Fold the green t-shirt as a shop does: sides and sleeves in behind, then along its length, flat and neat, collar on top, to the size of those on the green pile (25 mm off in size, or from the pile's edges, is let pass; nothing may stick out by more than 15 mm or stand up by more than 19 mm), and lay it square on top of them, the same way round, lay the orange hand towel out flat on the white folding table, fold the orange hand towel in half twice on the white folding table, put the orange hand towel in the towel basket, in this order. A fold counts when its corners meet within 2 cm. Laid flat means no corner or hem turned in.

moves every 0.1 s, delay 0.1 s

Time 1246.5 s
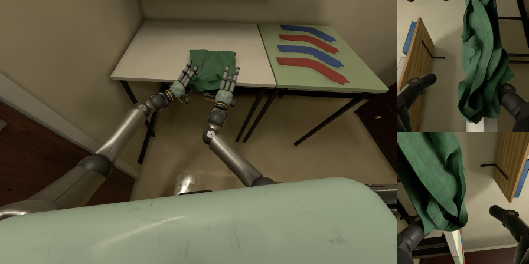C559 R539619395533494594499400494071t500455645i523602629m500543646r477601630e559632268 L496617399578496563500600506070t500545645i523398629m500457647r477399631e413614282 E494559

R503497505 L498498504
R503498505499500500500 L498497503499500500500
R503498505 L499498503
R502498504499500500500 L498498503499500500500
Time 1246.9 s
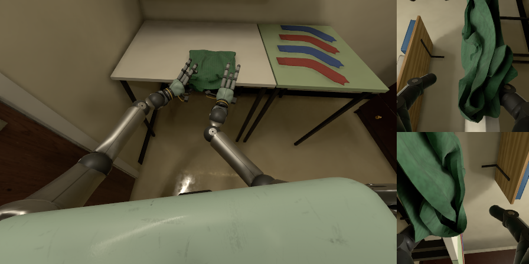C559 R540618398533495594499400495071t500455645i523602629m500543646r477601630e559632270 L495617401578497563500600505070t500545645i523398629m500457647r477399631e413613283 E494559

R502499503 L498498503
R501499502499500500500
R501499500
hold
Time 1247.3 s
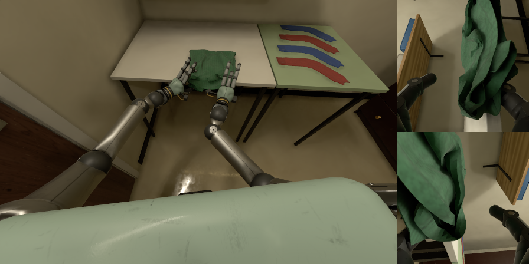C559 R541618399533496594499400497071t500455645i523602629m500543646r477601630e559631271 L494617402578497563501600504070t500545645i523398629m500457647r477399631e413612284 E494559

hold
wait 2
R500497499 L500497499499499501500
R500494499500500501500 L500495499
R500493500499500501500 L499493499499500500500
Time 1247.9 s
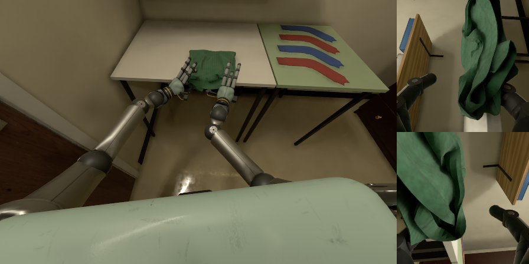C559 R541618399533496594499400497071t500455645i523602629m500543646r477601630e559631271 L494616402577498563500600503070t500545645i523398629m500457647r477399631e413612284 E494559

R500493500 L498493500
R500494500499500500500 L499493500499500500500
R500494500 L499493500
R500493500499500500500 L499493501499500500500
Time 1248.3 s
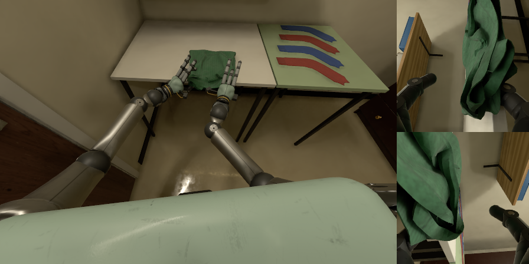C559 R541615399533498595500400498071t500455645i523602629m500543646r477601630e559631272 L494614402577499563500600501070t500545645i523398629m500457647r477399631e412611284 E494559

R500494500498500501500 L498494501498500501500
R501495502498500501500 L498495502498500501500
R501495503498500500500 L499495503498500500500
R501497504498500500500e501497508 L500497504498500500500
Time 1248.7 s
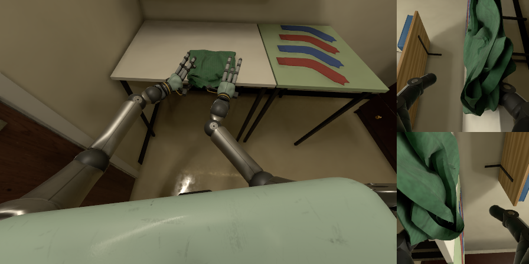C559 R541613400533501595500400501071t500455645i523602629m500543646r477601630e558631273 L493612403577501563499600499070t500545645i523398629m500457647r477399631e412610286 E494559

R501497504 L500497504498500500500
R501498504499500500500 L499498504
R500498502
L500499500
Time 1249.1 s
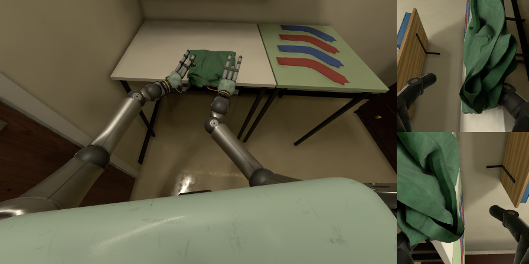C559 R541613402533503594500400503071t500455645i523602629m500543646r477601630e558630275 L492611406577503563500600497070t500545645i523398629m500457647r477399631e412609287 E494559

hold
hold
R500501499t500501500m500499500r500501499 L500500499t500499500m500501500r500498498
R500502500t500504500m500495500 L500501499t500495500m500505500
R500502500t500505500 L500502499
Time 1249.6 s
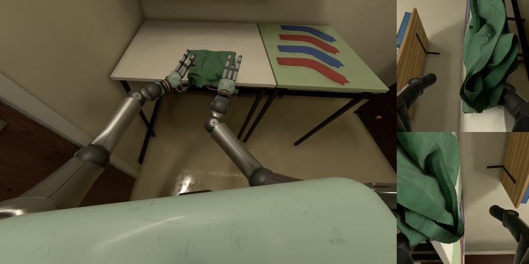C559 R541613402533503594500400503070t500455645i523602629m500543646r477601630e558630275 L492611406577503563499600497070t500545645i523398629m500457647r477399631e412609287 E494559

R501502499m500495500 L500502499t500495500m500505500r500498498
R501502499t500505500m500495500 L500502499t500495500m500505500
R501502499t500505500m500495500 L501502499t500495500m500505500
R500502499t500505500m500495500 L501502499t500495500m500505500
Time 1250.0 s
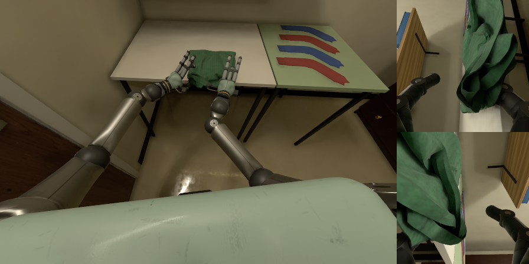C559 R541614402533503595500400503060t500460645i523602629m500537646r477601631e558630275 L492613406577503563499600497059t500540645i523398629m500463647r477400631e413609287 E494559

R500503499t500505500m500495500 L500502499t500495500m500505500
R500502499t500505500m500495500 L500502500t500495500m500505500
R500502499t500505500m500495500 L500502500t500495500m500505500
R500502499t500505500m500495500 L500501499t500495500m500505500
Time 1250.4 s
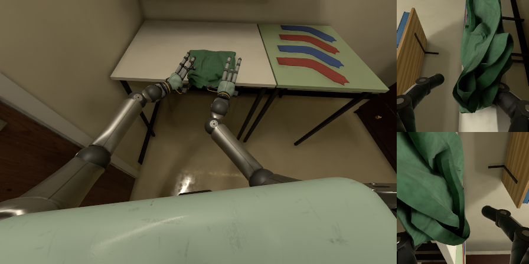C559 R541615402533503595500400503050t500464645i523602629m500532646r477601631e558630274 L493614406577503563499600497050t500535645i523398629m500468647r477400631e413609287 E494559

R500502499499500500500t500505500m500495500 L500501499t500495500m500505500
R500502499t500505500m500495500 L500502499t500495500m500505500
R501502499t500505500m500495500 L500502499t500495500m500505500
R501502499t500505500m500496500 L500502499t500495500m500505500
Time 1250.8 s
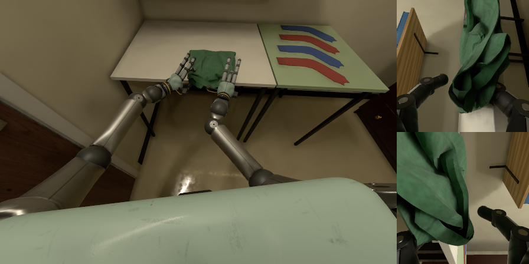C559 R541617402533504594500400504039t500470645i523602629m500526646r477601631e558630274 L493615406577503563499600497038t500530645i523398629m500474647r477400631e413609287 E494559

R500501500t500506500m500496500 L500502499t500495500m500505500
R500502500t500506500m500496500 L500502499t500495500m500505500
R500502499t500506500m500496500 L500501499t500495500m500505500
R501502499t500506500m500496500 L500501499t500495500m500505500
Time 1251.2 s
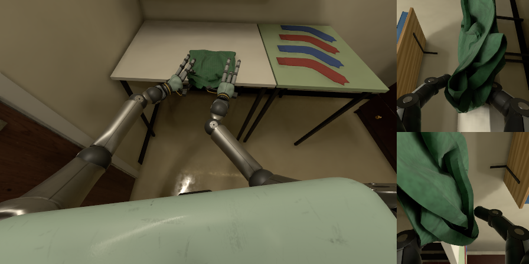C559 R541618402533504594500400504028t500476645i523602629m500521646r477601631e558630274 L492616406577503563499600497027t500525645i523398629m500480647r477400631e413609287 E494559

R500502499t500506500m500496500 L501502499t500495500m500505500
R500502499t500506500m500496500 L501502499t500495500m500505500
R500502499t500506500m500496500 L500502499t500495500m500505500
R501501499t500506500m500496500 L500502499t500495500m500505500
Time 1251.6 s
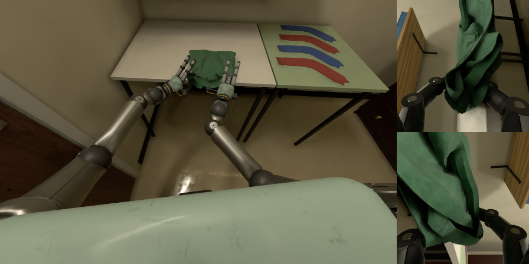C559 R541619402533504594500400504019t500481645i523602629m500517646r477601631e558630274 L493617406577503563499600497018t500520645i523398629m500484647r477400631e414609287 E494559

R501501499t500506500m500496500 L500502499t500495500m500506500
R500501499t500506500m500496500 Lt500495500m500506500
Rt500506500m500495500 Lt500494500m500506500
Rt500506499m500495500 Lt500494499m500507499
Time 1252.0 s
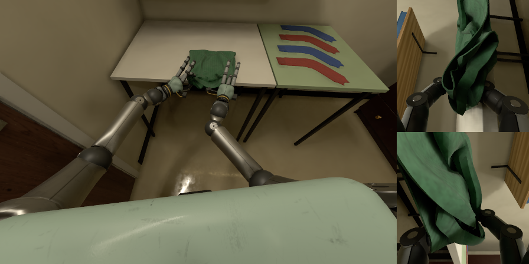C559 R541620402533504594500400504009t500487645i523602629m500513646r477601631e558631273 L492619406577503563499600497010t500516645i523398629m500489647r477400631e414610287 E494559

Rt500506499m500495500 Lt500493499m500508499
Rt500507499m500494499 Lt500492497m500512495r500498498
Rm500493499 Lt500479490i500505504m500531482r500501500
Rt500507497i500499501m500489496 Lt500468481i500506505m500545466r500504503
Rt500520489i500496503m500469483r500499501 Lt500464477i500506505m500548460r500506505
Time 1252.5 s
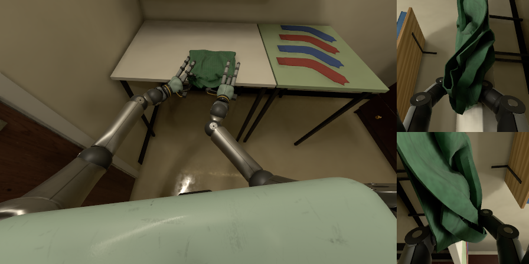C559 R541620402533504594500400504004t500490646i523602629m500512648r477601631e558631273 L492619406577503563499600497005t500515646i523400631m500492647r477402633e414610287 E494559

Rt500531479i500494505m500455467r500496503 Li500506505m500547461r500505504
Rt500534476i500494505m500452462r500493506 Li500506505r500504502
Ri500494505r500493506 Li500507505m500546462r500503502
Ri500494505r500494505 Lt500465478i500507504
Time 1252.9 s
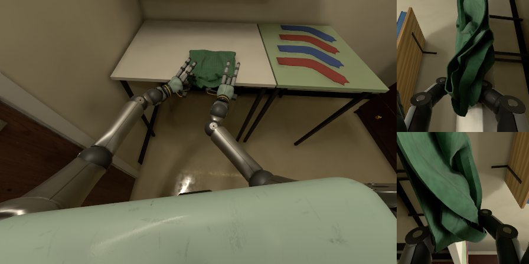C559 R541620402533504594500400504001t500491646i523598633m500510647r477597634e558631273 L492619406577503563499600497004t500514646i523405636m500492647r477408638e414610287 E494559

Ri500493505r500494504 Lr500506503
Ri500493504 Li500506503r500505503
Ri500493504 Li500507504
Ri500493504r500496502 Li500507504r500505502
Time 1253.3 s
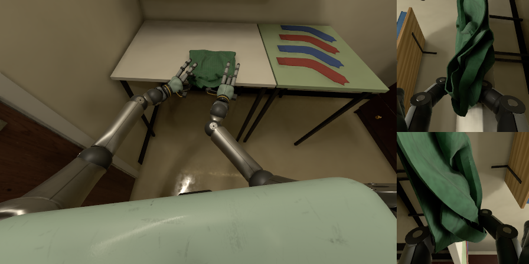C559 R541620402533504594500400504001t500491646i523589639m500510647r477589640e558631273 L492619406577503563499600497004t500514646i523414641m500492647r477414642e414610287 E494559

Ri500493504r500495503 Li500507503r500504502
Ri500493504r500495503
Ri500493503r500495503 Li500503501r500504502
hold
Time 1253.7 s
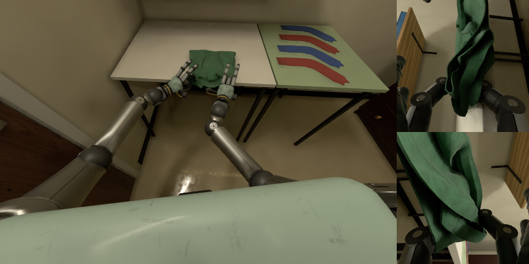C559 R541620402533504594500400504001t500491646i523582643m500510647r477585642e558631273 L492619406577503563499600497004t500514646i523421645m500492647r477418643e414610287 E494559

Lr500503501
hold
Lr500501500
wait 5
R501495501 L500495501499500500500
R501491502499500500500 L500491502
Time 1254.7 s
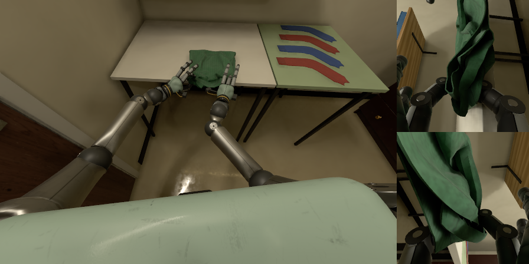C559 R541620402533504594500400504001t500491646i523577645m500510647r477582644e558631273 L492619406577503563499600497004t500514646i523422645m500492647r477422645e414610287 E494559

R501488503 L500488502499501500500
R501487502499500501500 L500488502
R501487503 L500487503499500500500
R501487503499499500500 L501488503
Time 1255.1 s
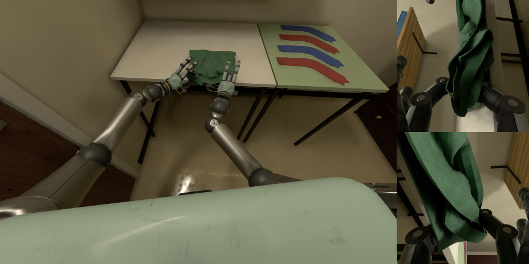C559 R541616403533505594501400505001t500491646i523577645m500510647r477582644e558630275 L492615407578504563500600495004t500514646i523422645m500492647r477422645e414608288 E494559

R500488502 L501489503499500500500
R501489502499500500500 L500490502499500500500
R500493501 L500493501
hold
